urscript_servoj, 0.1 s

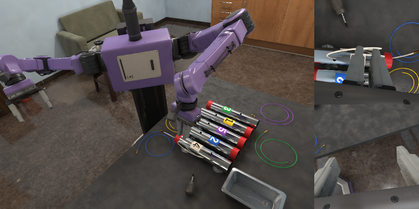R joints 100 111 109 123 93 86 -44, 410 -393 309, 58 40 -70, 57 -82 0, 94. L joints 131 38 54 102 97 79 -23, 517 141 190, 11 -13 -98, -78 -63 0, 14. Torso joints 694. Base. Camera 970 81 737, -76 -3 -65, 8 99 -13
servoj([1.7412, 1.9328, 1.9078, 2.1517, 1.6223, 1.5058, -0.7692]) # right
rq_move(0) # right
servoj([2.2910, 0.6605, 0.9361, 1.7793, 1.6995, 1.3817, -0.4084]) # left
rq_move(218) # left
set_torso([0.694])
set_base([0.000, 0.000, 0.0000])

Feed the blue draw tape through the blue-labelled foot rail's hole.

servoj([1.7407, 1.9315, 1.9075, 2.1507, 1.6212, 1.5054, -0.7686]) # right
servoj([2.3275, 0.7214, 0.9724, 1.8481, 1.7040, 1.3371, -0.3570]) # left
set_base([0.000, 0.000, 0.0003])
